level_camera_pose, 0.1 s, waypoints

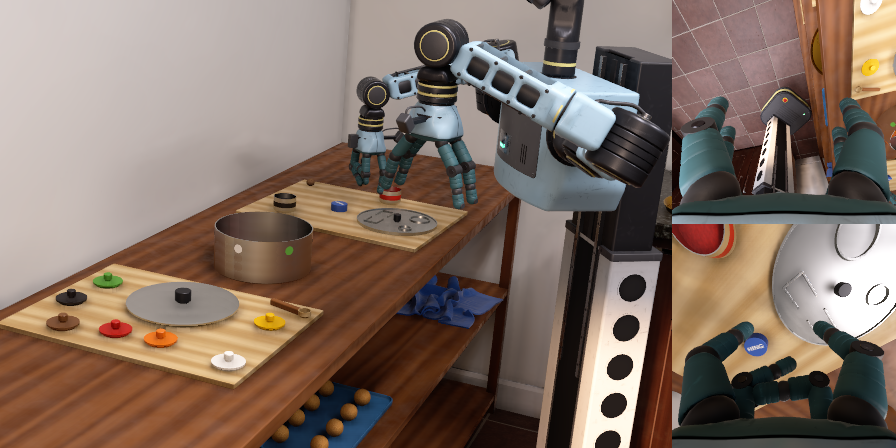R 115 670 2417, 0 100 -1, 42 0 -91, 61, tips 19 -39 131, 19 38 131, -19 -19 83, -19 6 118. L 169 429 1545, 1 100 0, -78 0 63, 112, tips 19 66 131, 19 -66 131, -19 -66 131, -19 66 131. Base. Camera 1536, 2 30 95, 100 -6 0
R529667854500600499542500409061t500500500i500500500m500500500r500500500 L542607636501600500422500563112t500500500i500500500m500500500r500500500 B500500500

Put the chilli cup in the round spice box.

R542671881500600500550500414061m500498502r500504498 L542607636500600500422500563112 B500499500
